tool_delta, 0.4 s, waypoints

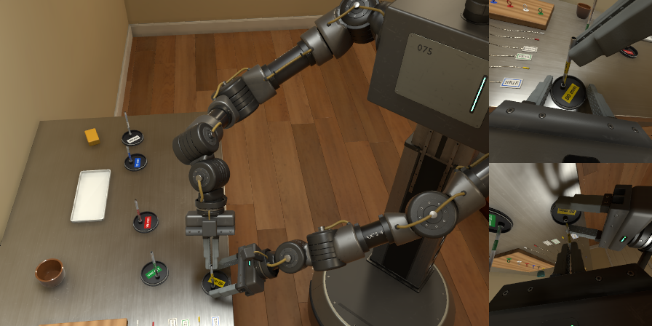R -83 988 651, 1 80 -60, 100 -1 -1, 5. L -76 1061 652, -88 48 1, 1 0 100, 66. Camera 1961, 0 71 70, 100 1 0

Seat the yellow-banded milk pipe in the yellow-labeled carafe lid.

R506499507500500500495 L498500501500499500491
